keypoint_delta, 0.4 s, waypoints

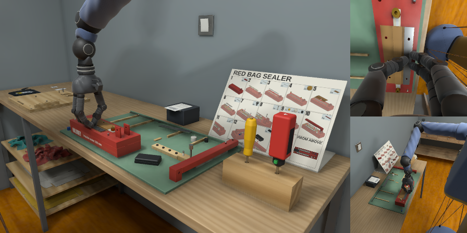R -316 313 932, 0 100 0, -70 0 -71, 0, tips 0 -12 176, 15 11 178, -15 11 178. Camera 406, 0 30 95, 100 0 0

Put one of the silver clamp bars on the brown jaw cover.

R501500500506500509490500492t500494500i500506500m500506500
